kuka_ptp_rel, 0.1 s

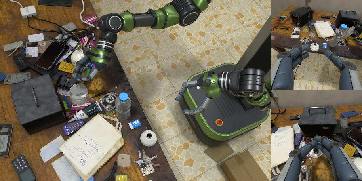R joints -3 53 55 49 -67 61, 911 -98 144, 80 11 -59, 13 -99 0, 0, tips 0 -5 146, 12 2 147, -12 2 147. L joints 1 12 135 37 -90 93, 605 172 187, 82 7 -57, 9 -100 0, 40, tips 0 29 146, 12 -28 147, -12 -28 147. Torso joints 445. Camera 982 458 1060, -24 -41 -88, -91 40 7

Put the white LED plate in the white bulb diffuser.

R: PTP_REL {A1 -0.34, A2 -0.13, A3 -0.71, A4 0.11, A5 0.79, A6 -0.47}
L: GRIP(40.1)
